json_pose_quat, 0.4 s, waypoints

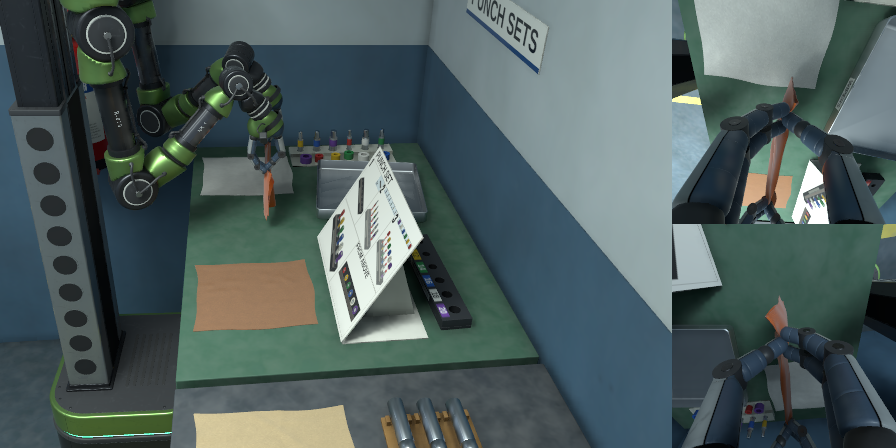R 422 -113 1003, -1 0 -100, -100 0 1, 0, tips 0 -5 143, 12 5 145, -12 5 145. L 426 70 1002, 0 1 -100, 100 7 0, 0, tips 0 6 145, 12 -3 146, -12 -4 147. Base. Camera 408 -1689 1798, 11 85 -52, 99 -10 4
{"right": {"position": [0.422, -0.113, 1.003], "rotation": [0.002, 0.708, -0.706, -0.003], "gripper": 0.000, "thumb": [0.000, -0.005, 0.143], "index": [0.012, 0.005, 0.145], "middle": [-0.012, 0.005, 0.145]}, "left": {"position": [0.426, 0.070, 1.002], "rotation": [0.003, -0.683, -0.730, -0.001], "gripper": 0.000, "thumb": [0.000, 0.006, 0.145], "index": [0.012, -0.003, 0.146], "middle": [-0.012, -0.004, 0.147]}, "base": [0.000, 0.000, 0.000]}

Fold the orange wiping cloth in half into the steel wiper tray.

{"right": {"position": [0.423, -0.113, 1.003], "rotation": [0.003, 0.708, -0.706, -0.002], "thumb": [0.000, 0.012, 0.133], "index": [0.012, -0.010, 0.138], "middle": [-0.012, -0.008, 0.138]}, "left": {"position": [0.426, 0.071, 1.002], "rotation": [0.003, -0.683, -0.730, 0.000], "thumb": [0.000, -0.017, 0.131], "index": [0.012, 0.015, 0.137], "middle": [-0.012, 0.015, 0.137]}}
